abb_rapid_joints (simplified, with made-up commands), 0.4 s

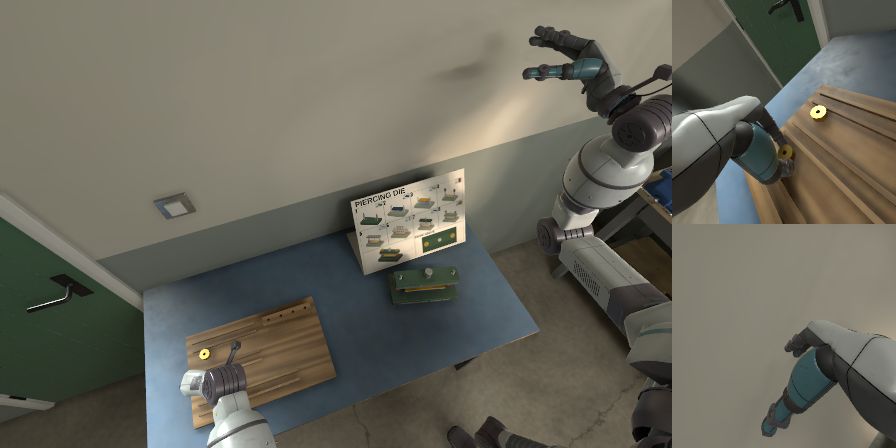R joints 65 39 16 128 23 -91 100, 621 -470 741, 93 36 0, 36 -93 6, 119, tips 21 -14 152, 30 130 154, 6 130 155. L joints 63 49 -51 78 29 -73 70, 825 497 32, 1 0 -100, -73 -69 -1, 11, tips 21 -36 152, 23 -82 155, 9 -54 86. Torso joints 529. Base. Camera 418 318 1156, 41 -37 -83, -71 -71 -3
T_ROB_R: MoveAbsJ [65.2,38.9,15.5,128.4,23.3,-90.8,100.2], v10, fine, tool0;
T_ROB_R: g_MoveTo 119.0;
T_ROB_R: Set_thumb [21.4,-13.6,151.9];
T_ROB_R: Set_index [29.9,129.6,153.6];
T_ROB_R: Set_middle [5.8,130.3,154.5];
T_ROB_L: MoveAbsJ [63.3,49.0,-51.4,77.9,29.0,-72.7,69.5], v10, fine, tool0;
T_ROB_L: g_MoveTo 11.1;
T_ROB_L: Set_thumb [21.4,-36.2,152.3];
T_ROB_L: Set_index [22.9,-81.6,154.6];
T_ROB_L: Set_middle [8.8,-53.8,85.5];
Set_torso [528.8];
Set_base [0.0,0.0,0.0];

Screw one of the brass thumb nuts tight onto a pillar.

T_ROB_R: MoveAbsJ [65.2,38.9,15.6,128.4,23.4,-90.8,100.2], v10, fine, tool0;
T_ROB_R: Set_thumb [21.2,-13.5,151.9];
T_ROB_R: Set_index [30.0,129.5,153.6];
T_ROB_R: Set_middle [5.7,130.2,154.5];
T_ROB_L: MoveAbsJ [63.9,49.6,-50.8,79.7,29.7,-74.7,69.2], v40, fine, tool0;
T_ROB_L: g_MoveTo 0.0;
T_ROB_L: Set_thumb [22.4,-45.5,149.9];
T_ROB_L: Set_index [24.6,-69.3,151.7];
T_ROB_L: Set_middle [8.8,-54.0,79.5];
Set_base [0.0,0.2,0.0];
